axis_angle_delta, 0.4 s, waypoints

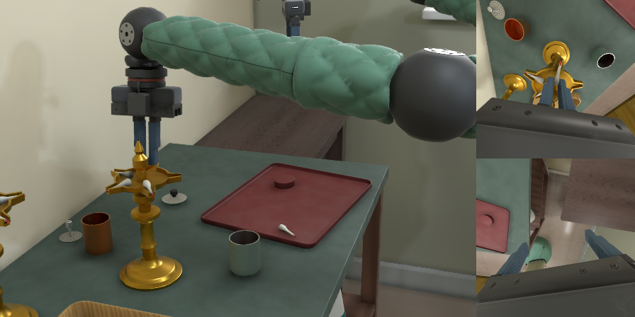R 665 -496 1079, 0 0 -100, 0 -100 0, 110. L 982 152 1038, 5 18 -98, -96 28 0, 11. Camera 839 1219 1457, -1 -93 -37, -100 3 -4

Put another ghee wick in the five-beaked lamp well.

right position: 0.0 0.0 0.0
left position: 0.1 0.0 -1.7; rotation: -0.38 0.12 -0.92 1.1; gripper: 1.0
